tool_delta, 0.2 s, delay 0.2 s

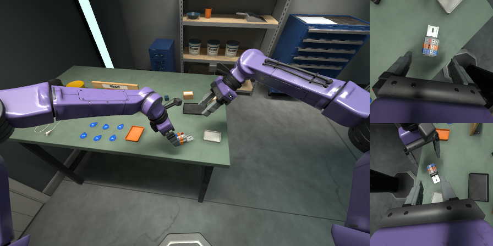R 76 378 429, -62 78 -11, -17 0 98, 44. L -54 492 391, 30 95 13, 41 0 -91, 94. Camera 577, 0 73 68, 100 0 0

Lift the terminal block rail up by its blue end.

R501500500500500500500 L502498507501498501500
